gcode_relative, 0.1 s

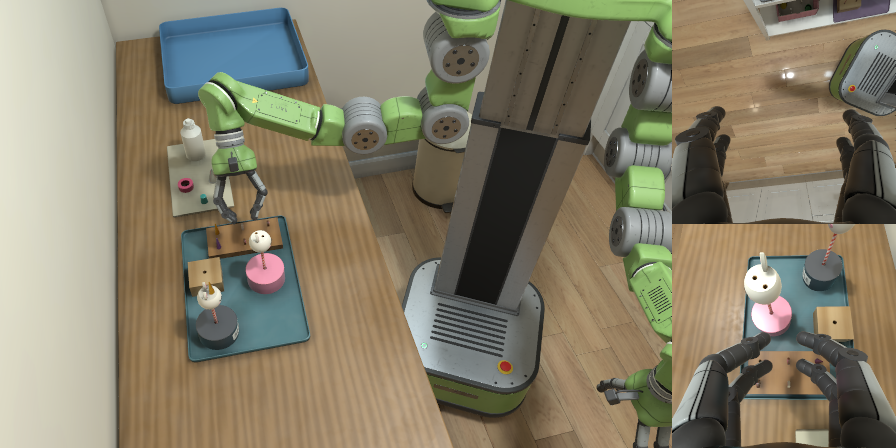R 363 -564 133, 47 28 -84, 51 -86 0, 28, tips 19 -22 147, 18 22 147, -18 22 147, -18 -22 147. L 561 258 41, 3 -5 -100, -94 -34 -1, 126, tips 18 74 147, 18 -74 147, -18 -74 147, -18 74 147. Base. Camera 1130 -122 1106, -62 -19 -76, -29 96 0

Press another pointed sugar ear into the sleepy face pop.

T1 G91 G1 X-7.3 Y-6.3 Z-13.5 A-0.1 B-0.1 C-0.2 S27.9
